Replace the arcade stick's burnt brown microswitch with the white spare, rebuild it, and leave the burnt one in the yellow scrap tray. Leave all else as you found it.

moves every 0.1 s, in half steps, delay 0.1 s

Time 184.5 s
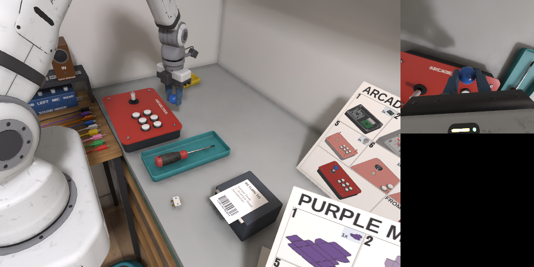C539 R485620435500600500578500437033e462488382

R565552481500516498500
R535560490500510498500
R515562496
R504552500
R500538502500500500500
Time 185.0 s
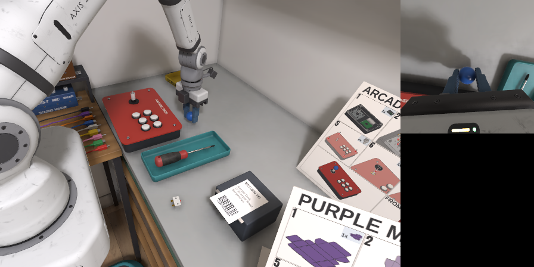C539 R500636431500600500569500428033e473499385

R498520500
R498506500500500500515
hold
hold
hold
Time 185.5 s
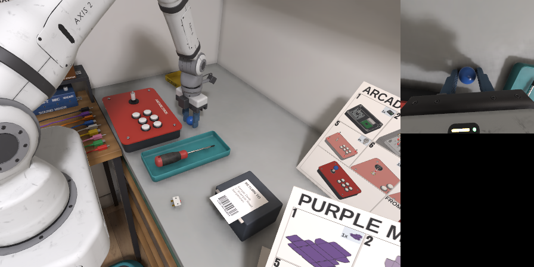C539 R500640432500600500569500428044e474502387

hold
hold
R500470500
R498440500500500500484
R486424500
R471424507
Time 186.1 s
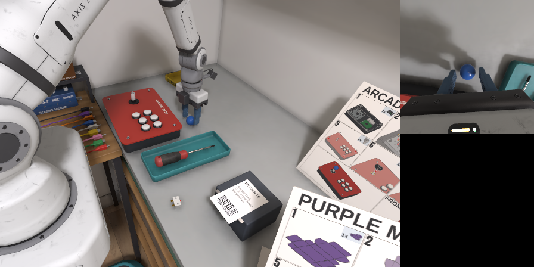C539 R500633432500600500569500428048e473498385

R446438516
R421452521
R402462527
R396466528
R394468530
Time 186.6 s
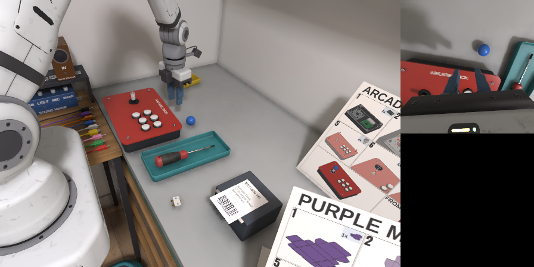C539 R483618436501600500569500428032e460487381

R392468530500500502500
R392468530
R398470528
R423480521
R452494513
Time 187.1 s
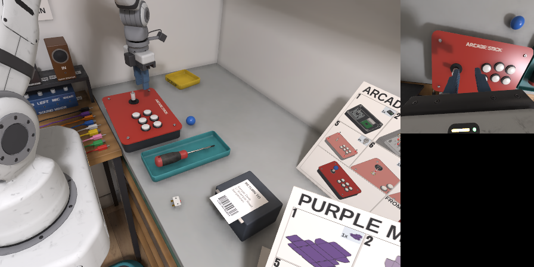C539 R455609444501600500569499428032e443482381

R477508507
R487516505
R494528501
R498534500
R500524500
